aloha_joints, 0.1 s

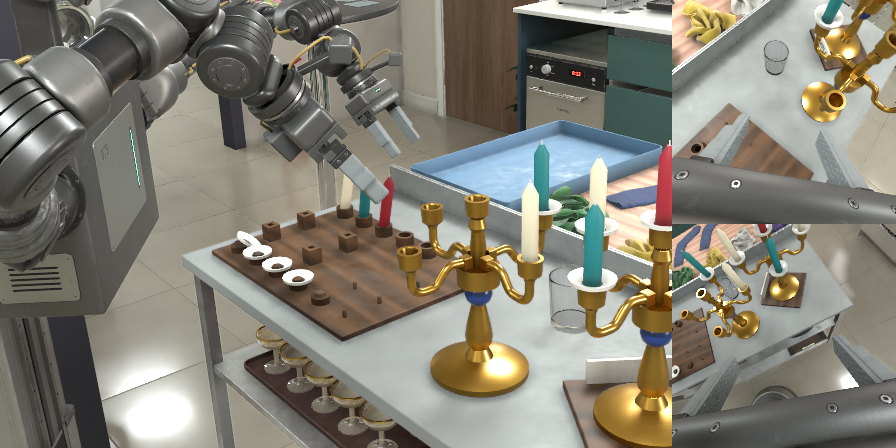R joints 145 55 -104 122 -69 17 144, 497 -277 525, 55 30 -78, 39 -92 -8, 110. L joints 114 66 -100 117 -63 -3 -63, 561 358 351, 55 -26 -80, -43 -90 -1, 79. Torso joints 928. Camera 542 -1300 889, -6 92 -39, 100 4 -7
[1.986, 1.149, -1.747, 2.041, -1.095, -0.054, -1.095, 0.72, 2.530, 0.960, -1.823, 2.134, -1.202, 0.297, 2.519, 1.00, 0.928]

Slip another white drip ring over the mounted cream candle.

[1.925, 1.277, -1.760, 2.160, -1.056, -0.115, -1.133, 0.72, 2.531, 0.961, -1.823, 2.134, -1.202, 0.297, 2.519, 1.00, 0.928]
